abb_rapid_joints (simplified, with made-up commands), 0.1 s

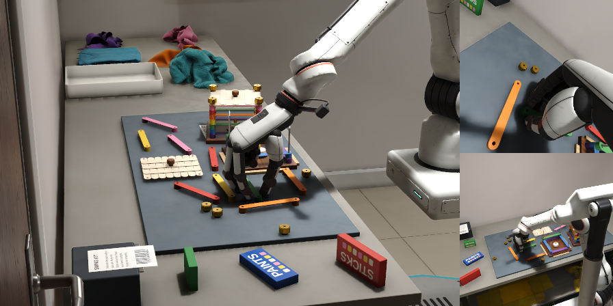R joints -23 12 114 -40 28 42, 620 202 33, -2 0 -100, 100 1 -2, 13, tips 21 48 177, 34 81 178, 9 83 178, -14 57 93, -30 56 84. Torso joints 374. Base. Camera 981 1706 711, -18 -92 -36, -98 20 0
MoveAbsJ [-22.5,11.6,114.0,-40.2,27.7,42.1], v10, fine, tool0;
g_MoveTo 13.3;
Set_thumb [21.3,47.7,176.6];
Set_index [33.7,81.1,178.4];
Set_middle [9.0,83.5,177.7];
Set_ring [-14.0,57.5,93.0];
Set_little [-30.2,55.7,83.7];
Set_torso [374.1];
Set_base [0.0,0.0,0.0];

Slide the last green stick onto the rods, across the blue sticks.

MoveAbsJ [-22.5,11.7,113.9,-40.1,27.8,41.9], v20, fine, tool0;
g_MoveTo 0.3;
Set_thumb [22.3,60.3,172.8];
Set_index [33.1,77.3,176.7];
Set_middle [8.9,78.6,175.9];
Set_ring [-14.0,57.5,89.5];
Set_little [-29.4,56.7,80.1];
Set_base [0.0,-0.1,0.0];
